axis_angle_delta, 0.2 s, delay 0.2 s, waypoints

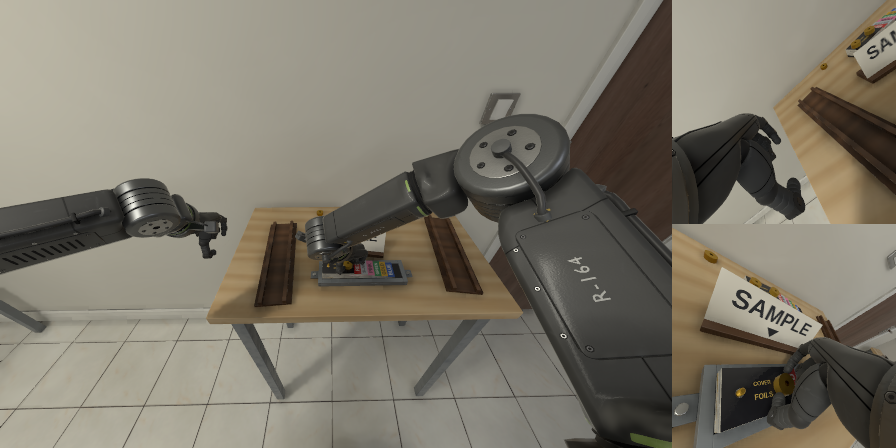R 531 -42 37, 0 -1 -100, 74 -68 0, 17, tips 12 19 91, 15 60 92, 6 38 52, -8 35 47, -18 35 43. L 520 264 133, 0 0 -100, -100 0 0, 33, tips 13 -8 91, 13 -70 93, 6 -37 62, -9 -34 56, -18 -32 49. Base. Camera 139 0 506, 77 -2 -64, -2 -100 0

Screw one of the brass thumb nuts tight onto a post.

right position: -0.1 0.1 0.0; rotation: 0.00 0.01 1.00 53.8; gripper: 1.8; thumb: 0.1 0.0 0.0; index: -0.1 0.0 0.0; middle: 0.0 -0.1 0.8; ring: 0.0 -0.1 0.6; little: 0.0 -0.1 0.3
left position: 0.0 0.0 0.0; rotation: -0.95 -0.28 0.16 0.2; gripper: 3.3; thumb: 0.0 0.0 0.0; index: 0.0 0.0 0.0; middle: 0.0 0.0 0.0; ring: 0.0 0.0 0.0; little: 0.1 0.0 -0.1
base: 0.0 0.0 0.0
